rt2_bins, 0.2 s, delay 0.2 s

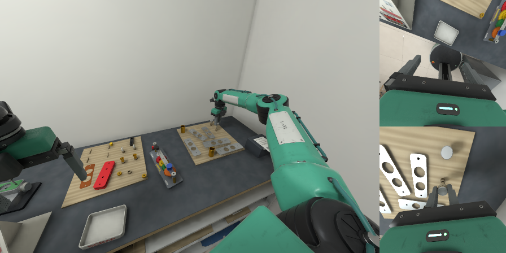R 690 -637 78, -1 0 -100, 10 -99 0, 24. L 411 122 318, 0 0 -100, 0 -100 0, 110. Base. Head -32 33. Camera 131 -49 563, 71 -44 -55, -53 -85 0

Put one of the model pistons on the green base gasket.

0 125 128 164 128 128 132 252 128 128 128 128 128 128 0 128 128 128 128 128
